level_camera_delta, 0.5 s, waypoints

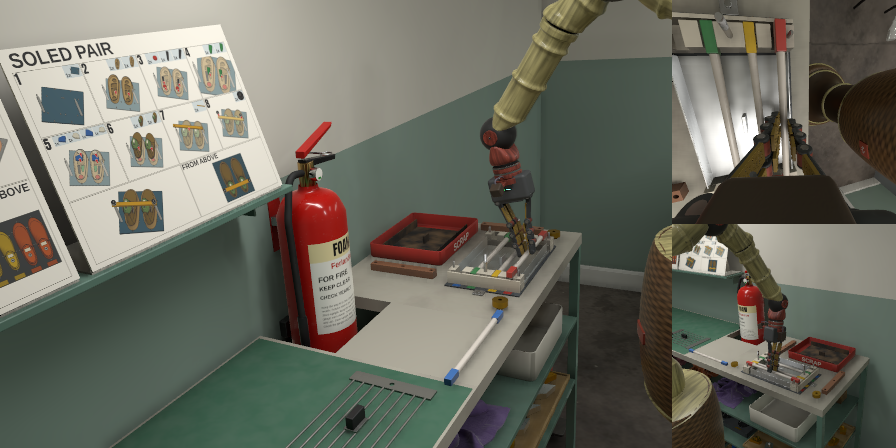R 399 587 1447, 20 97 -12, 82 -23 -52, 11. Base. Camera 645, -3 32 95, 100 9 0

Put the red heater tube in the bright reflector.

R500502501500500500496 B500500500
